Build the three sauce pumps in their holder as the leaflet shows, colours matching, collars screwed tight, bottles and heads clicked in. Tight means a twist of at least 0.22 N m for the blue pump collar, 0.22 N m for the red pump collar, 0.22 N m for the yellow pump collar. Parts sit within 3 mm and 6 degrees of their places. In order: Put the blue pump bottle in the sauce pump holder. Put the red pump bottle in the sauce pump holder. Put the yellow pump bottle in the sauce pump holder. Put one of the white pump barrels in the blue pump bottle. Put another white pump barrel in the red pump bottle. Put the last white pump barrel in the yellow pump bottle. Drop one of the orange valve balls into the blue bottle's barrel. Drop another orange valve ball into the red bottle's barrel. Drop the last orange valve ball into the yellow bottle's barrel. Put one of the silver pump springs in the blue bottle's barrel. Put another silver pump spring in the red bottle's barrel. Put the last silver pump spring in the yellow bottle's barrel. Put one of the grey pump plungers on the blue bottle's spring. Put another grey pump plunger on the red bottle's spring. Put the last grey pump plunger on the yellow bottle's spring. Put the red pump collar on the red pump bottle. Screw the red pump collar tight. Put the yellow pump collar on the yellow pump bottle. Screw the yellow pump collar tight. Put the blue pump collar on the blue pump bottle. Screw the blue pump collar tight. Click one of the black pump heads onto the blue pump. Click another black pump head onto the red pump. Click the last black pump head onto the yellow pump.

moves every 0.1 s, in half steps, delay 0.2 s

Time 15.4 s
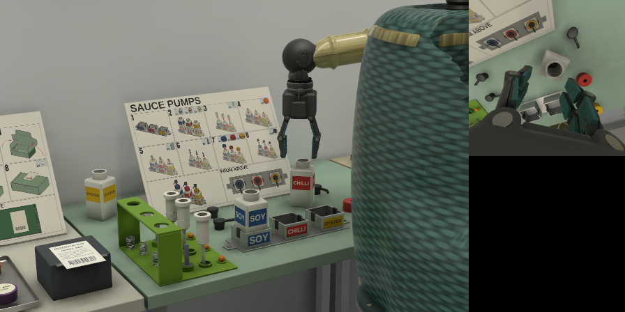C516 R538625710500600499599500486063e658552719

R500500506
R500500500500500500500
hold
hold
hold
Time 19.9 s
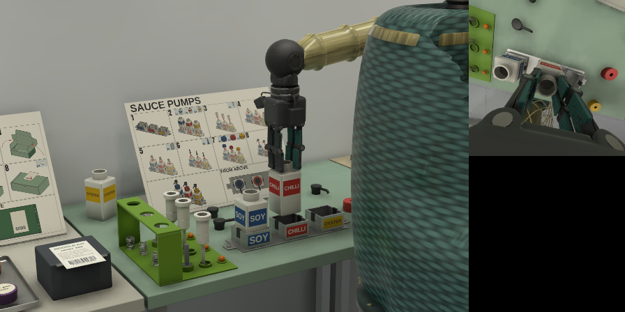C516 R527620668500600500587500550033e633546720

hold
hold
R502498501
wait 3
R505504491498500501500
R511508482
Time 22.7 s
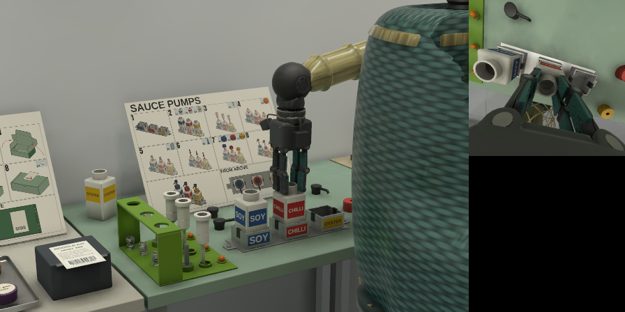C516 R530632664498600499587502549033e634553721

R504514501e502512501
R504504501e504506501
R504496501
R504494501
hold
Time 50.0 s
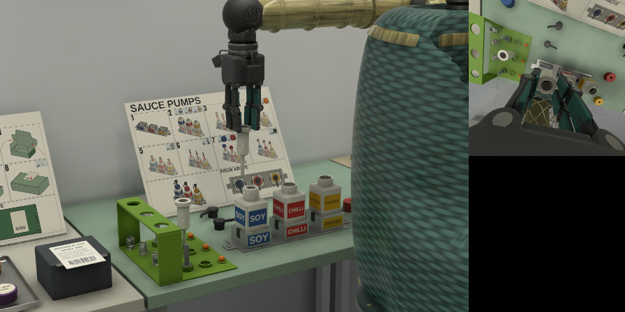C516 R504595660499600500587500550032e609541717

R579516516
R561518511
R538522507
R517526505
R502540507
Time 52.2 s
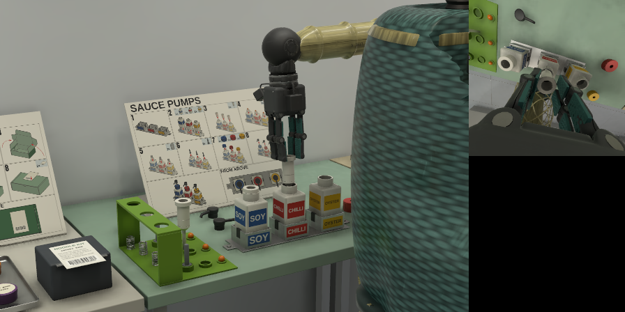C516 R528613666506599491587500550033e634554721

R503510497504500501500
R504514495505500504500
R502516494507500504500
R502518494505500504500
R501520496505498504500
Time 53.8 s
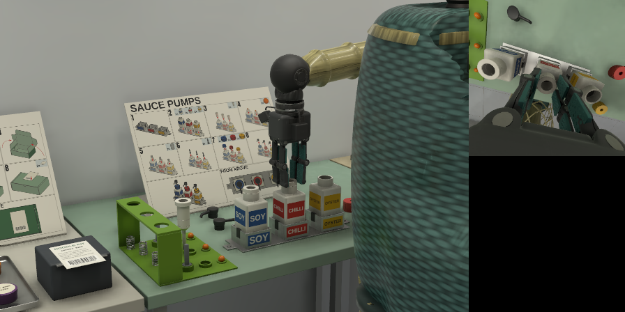C516 R530627665500600501586499550033e634559722

hold
hold
R495494496
R485482494
R465474486500500500504
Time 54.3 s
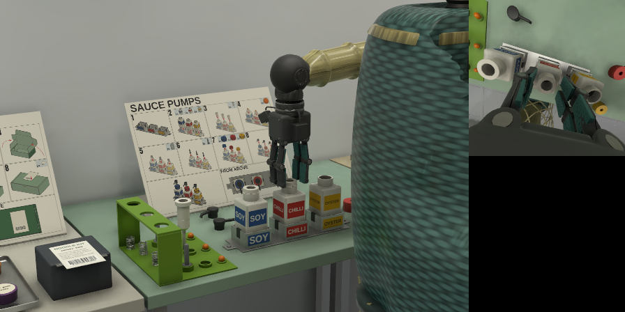C516 R530627665500600501586499550047e634559722

R441474475
R424482468500500500509e413494492
R415490463e402500487
R411496462499500502503e402504485
R409498462499500502500
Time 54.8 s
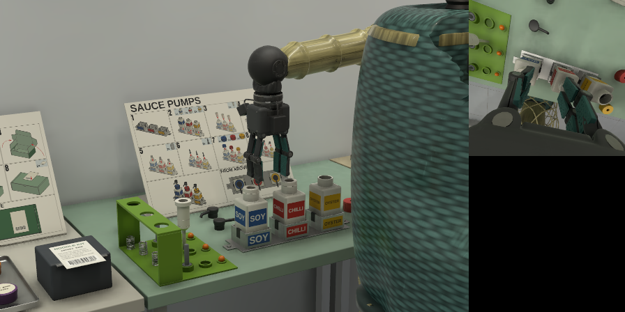C516 R515622659501600501586499550056e620556721

R409502462
R411504462
R413506463e413510471
R416512466
R425514470499500502500
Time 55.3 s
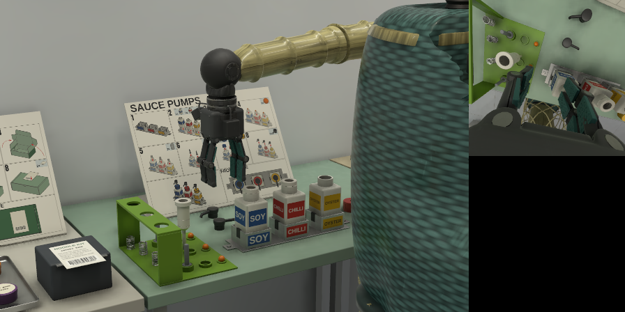C516 R491622649501600501586499550059e593556715

R439512474
R454512480
R468510487
R479506492
R490502497
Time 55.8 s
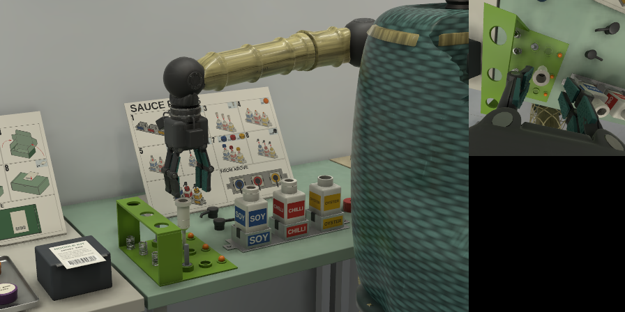C516 R474625642500600500586499550059e574558707

hold
hold
hold
R499500498
hold
hold
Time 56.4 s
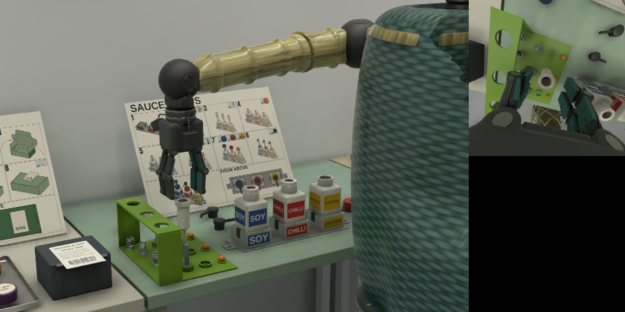C516 R471626641500600500586500550059e572558706

hold
R500510500500500500491
R500520500500500500489
R500522500
R500516500
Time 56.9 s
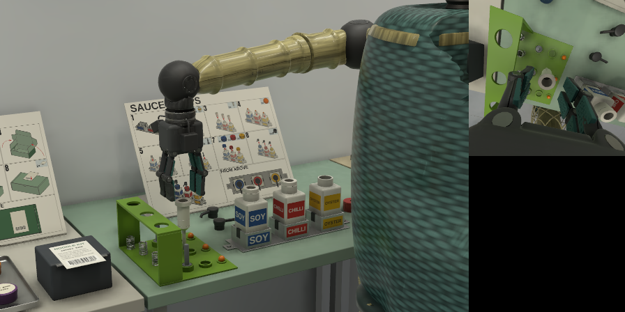C516 R471626641500600500586500550057e571559706

R500510500
Re498512499
hold
hold
hold
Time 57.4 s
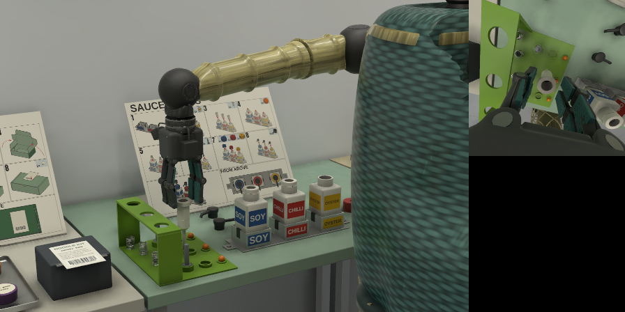C516 R471630641500600500586500550048e571562706

R501500498500500500460
R501500498500500500460
R498500499500500500460
R498500499500500500468
hold
hold
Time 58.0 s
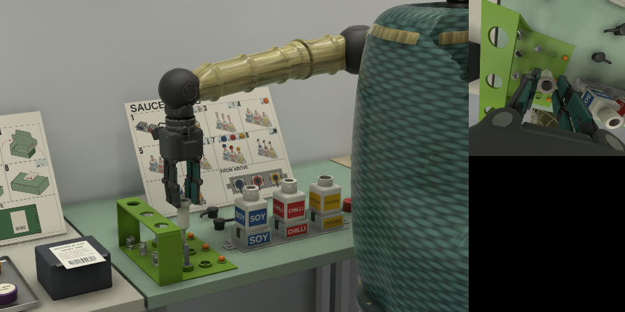C516 R471630641500600500586500550032e571562706

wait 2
R500484500
R500464500
R500442500
R502432501499500502500
R501440504499498512500
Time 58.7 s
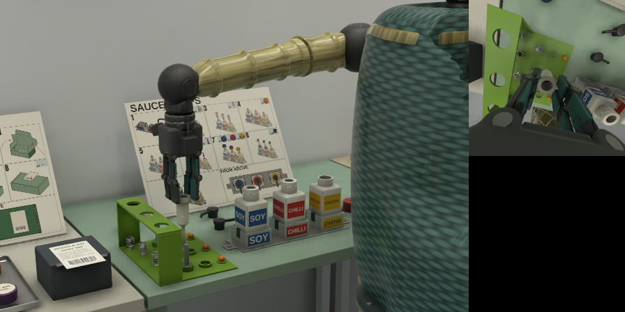C516 R471627641500600500586500550031e571560706

R497458510498496520500
R495480517498492530500
R493498523497488541500e569538534
R494514527498486549500e585562539
R494524529499482554500
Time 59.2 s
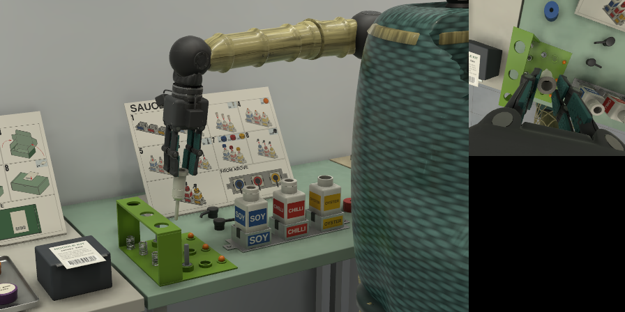C516 R471614643489599500585510552031e579554709

R493528525499482548500
R495530519500484537500
R494530513501488527500
R491530508501492519500
R485532502501496511500e508536500
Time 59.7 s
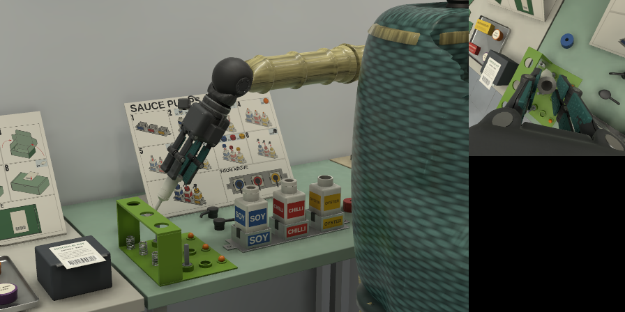C516 R469619650449586494565543563031e601571717

R478534498e487532494
R478530496
R482522497
R490512499
R496504499
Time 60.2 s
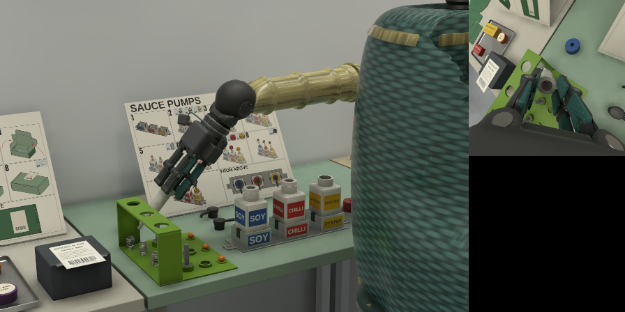C516 R464628651439579491556550566031e602580717

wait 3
R500500500
hold
hold
R499512502
R499524504
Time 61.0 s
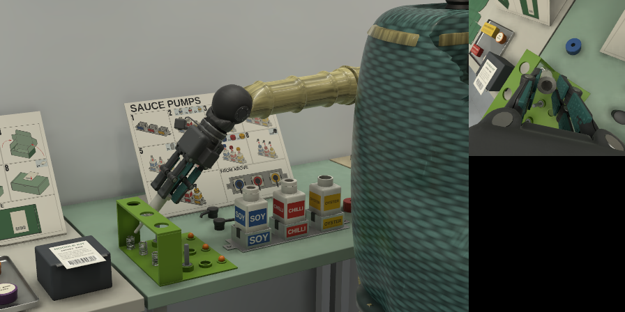C516 R463629651439579491556550566031e601581717

R494526500
R488522499e491520495
R485514496
R486504492
R493500488
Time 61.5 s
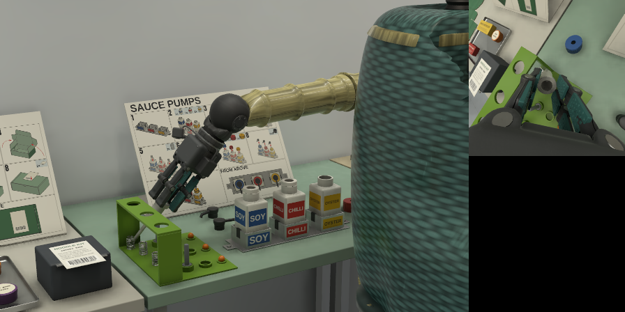C516 R462634651439579491556550566031e600584716

R500500485
R506500487
R508498486
R510498486
R510500486
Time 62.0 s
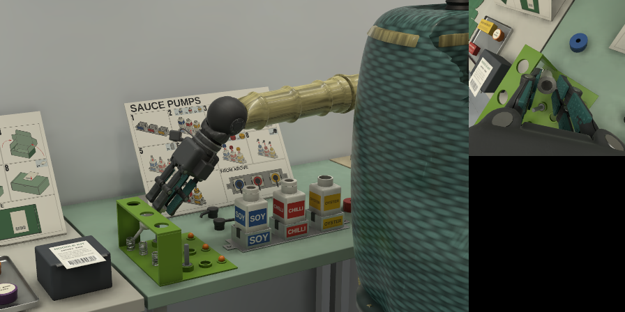C516 R460635647439579491556550566031e597585715

R510500486
R508500488e501510498
R504500493e501510498
R503500497
hold
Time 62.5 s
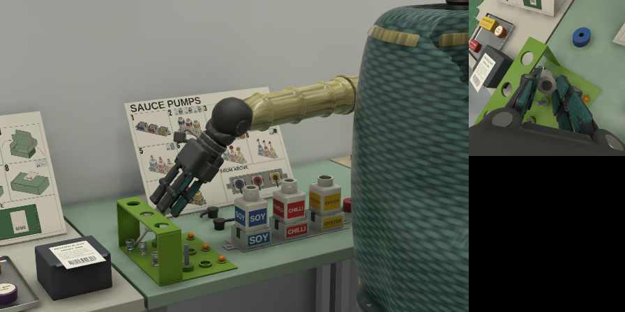C516 R463635644439579491556550566031e597585715

R501500498
hold
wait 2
R507488506
R514474510
R528456510
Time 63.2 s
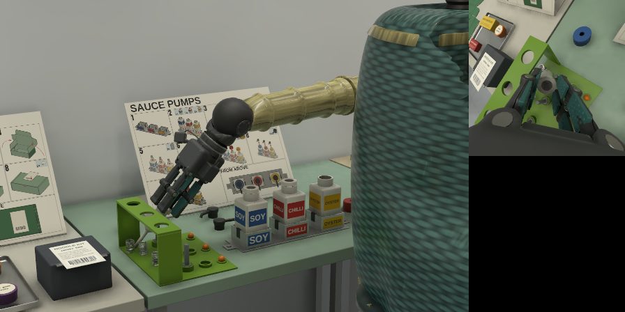C516 R463635644439579491556550566031e598586715

R540446507e537466515
R536448506e532470511
R529454506499500498500e526468510
R540452513498502491500e529460508
R559448521500506485500e542452512
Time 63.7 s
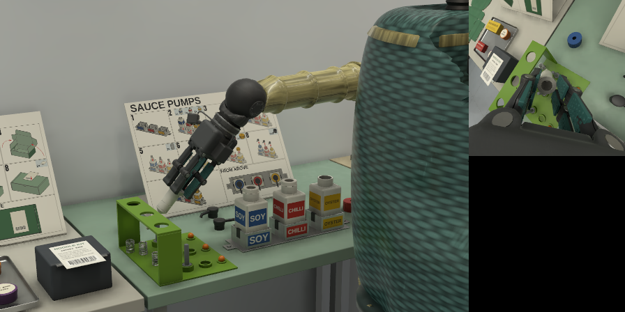C516 R471624646439579492556550566031e605579718

R575444530499508481500e552440513
R586448533500508479500
R588446535500508479500e563440506
R588448535498510477500e562446503
R590448536498508477500e566450502
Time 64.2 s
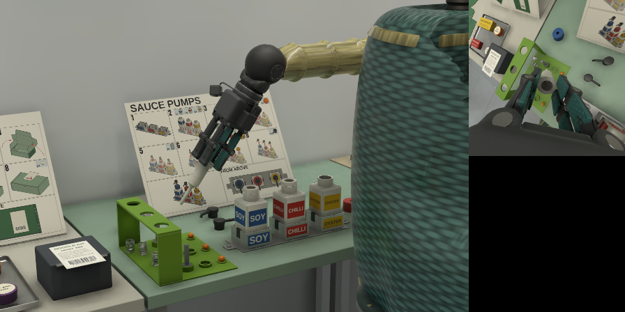C516 R486612652447585494564544563031e618565721

R590450536500508477500e566452500
R593460537501508475500e566456496
R597470538501508473500e568462495
R599478539501508473500e571470493
R601488541501506473500e571478491
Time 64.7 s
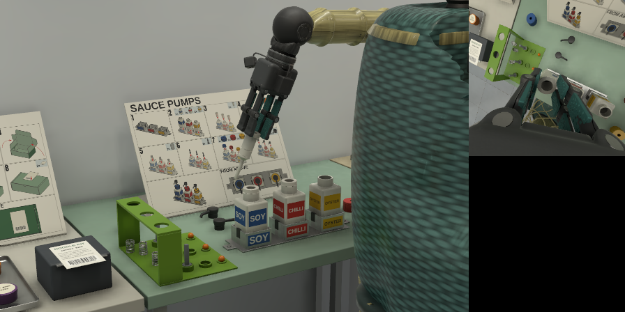C516 R513597662467594497577529557031e637552721

R601500541501506473500e571490491
R597506538501506473500
R584514532502506478500
R567518527501504482500
R545522519502502486500
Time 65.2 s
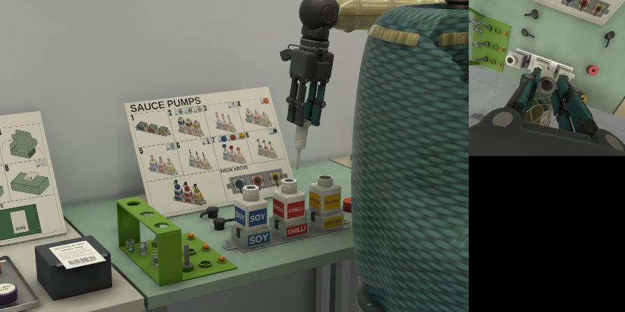C516 R540595673489599500585509552031e657547718

R521526512
R506540508501500496500
R498552508e498534506
R496550507
R497538503
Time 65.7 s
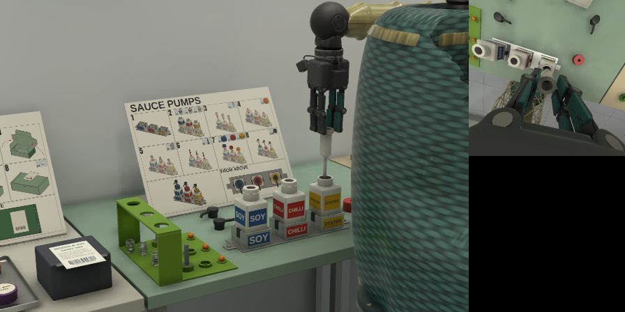C516 R551602677499600501586500550031e664548717

R498520499
hold
hold
R500500500
hold
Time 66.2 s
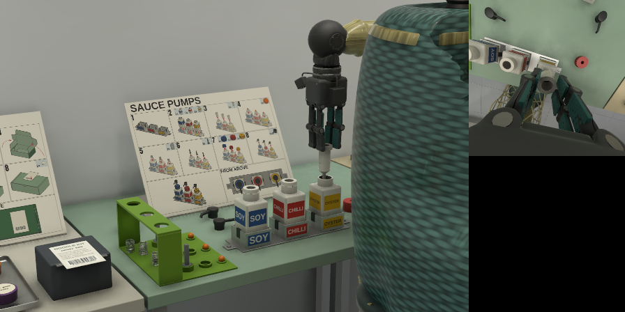C516 R551610678499600501586500550031e664554718

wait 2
R498504501493500496508
R498510501488502492500
R498514499486502492500
R498514499489500495500
R501512498495500496500
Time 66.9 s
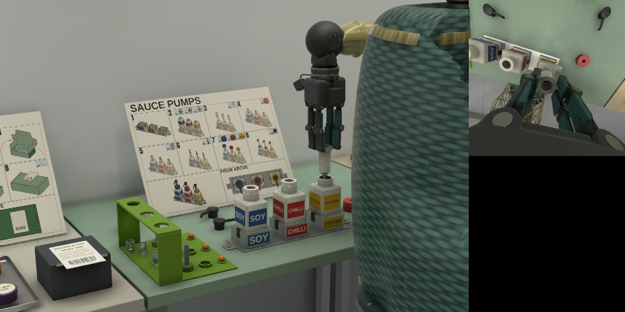C516 R550612679502600496587500550032e663554718

R501510498
R501510498502500501500
R501512496503500503500
R504514495505500504500
R504516495507500504500
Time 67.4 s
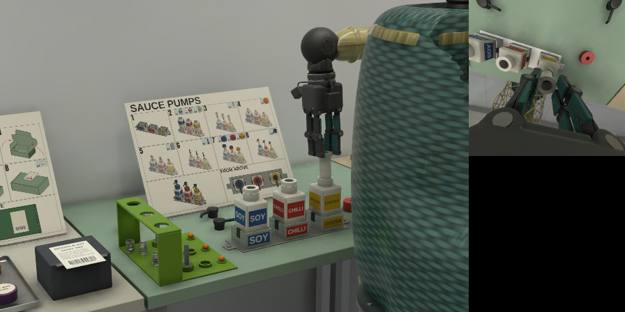C516 R550615678505599491587500550032e662556718

R502518494505500504500
R501520496504500501500
R501526498506500502500
R501530496507500504500e500522500
R501528496507500504500e504520499
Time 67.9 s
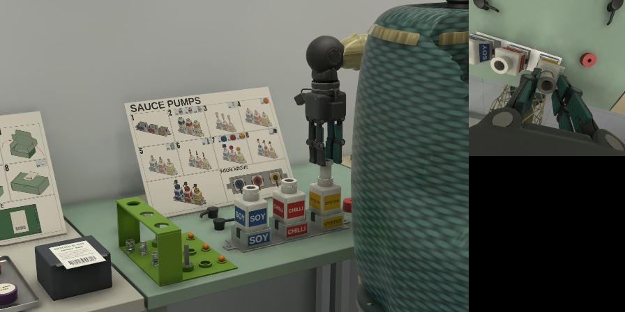C516 R551619677502600496587501550032e663558718

R501522498505500504500
R500514500
R498504499
R500504500
R500502500
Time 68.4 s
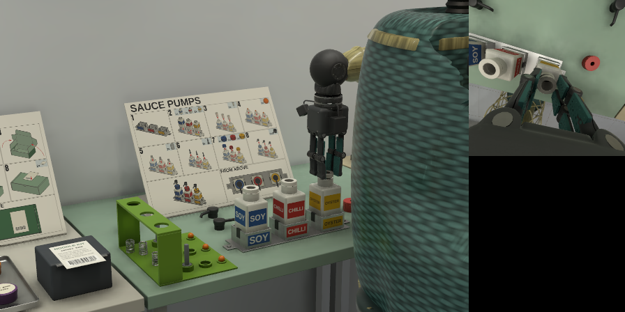C516 R551626677499600501587500550032e664561718

hold
hold
R500500500500500500515
hold
hold
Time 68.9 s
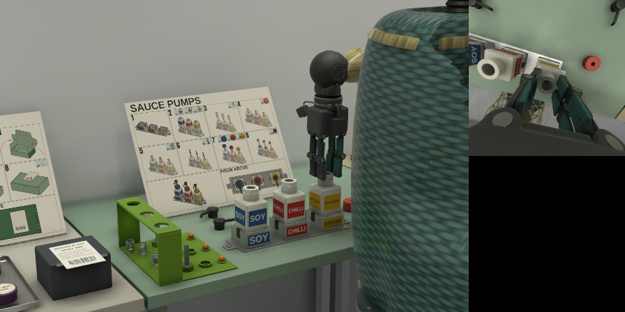C516 R551627677499600501587500550032e664562718

hold
R493492494500502500500
R485476487500506500500
R468468472500514500494
R445472451500524500500
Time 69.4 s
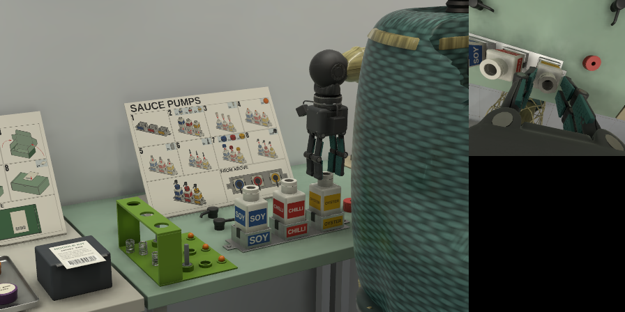C516 R551627677499600501587501549047e663561718

R427482435500532500491e390484512
R418490429500536500500e380494512
R418496429500538500495e376494504
R418498429499538502500e376490496
R417498426498538501500e380492491
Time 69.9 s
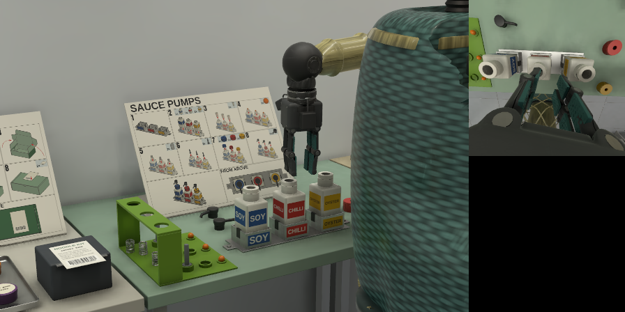C516 R536620663500600501596500527033e640557721

R417496426498538501497e382492485
R420502429499536502500e387496480
R422508432499534502500e391500475
R430526438499532502500e401514474
R440554448500528500500e419532479
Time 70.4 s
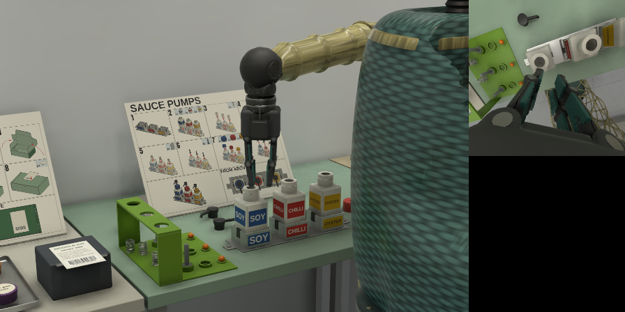C516 R511620642500600501599500488025e607554718

R452576457499524502500e431544478
R462590466499518502500e447554483
R470586475499514502500e457554484
R477576479499512502500
R484562485499508502500
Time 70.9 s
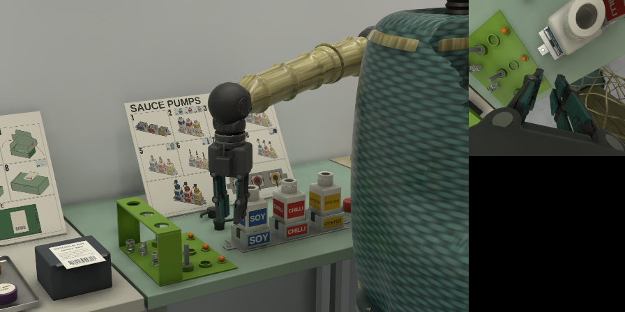C516 R497638630501600500594500466025e584563712

R490544491500504500500
R493526496500502500500
R496512499499502502500
R500504500
hold
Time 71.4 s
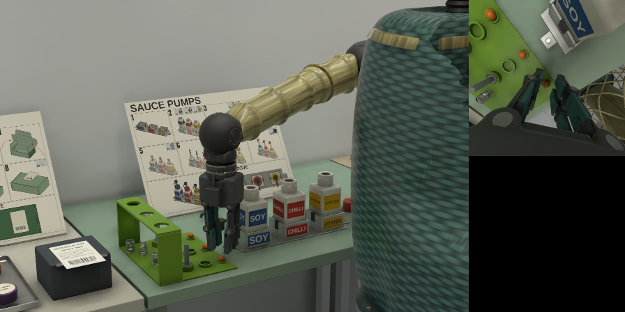C516 R493651627500600500592500460025e577571709

hold
hold
R504512501500498500500
R505524504e506520502
R503526503500498500500
R502520501
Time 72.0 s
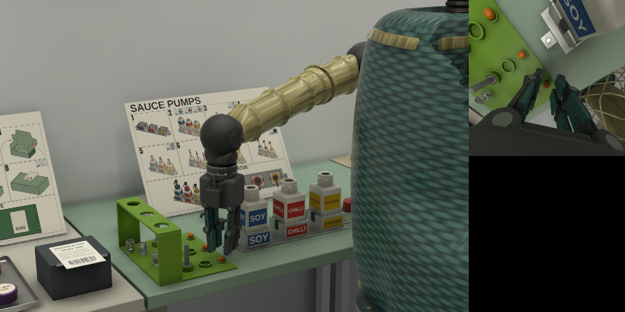C516 R493652627500600500592500460025e577572709

R500512500
hold
hold
R501500498500500500475
hold
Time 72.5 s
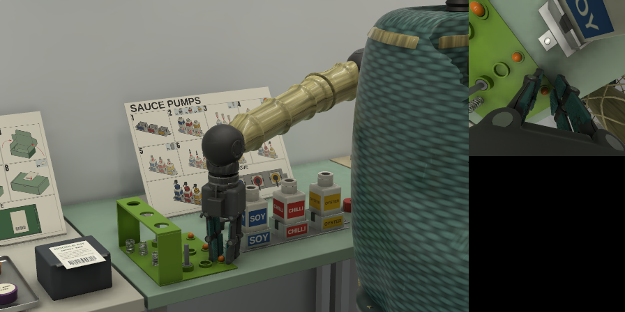C516 R494657627500600500592500461025e578576709

hold
hold
hold
hold
R499484502
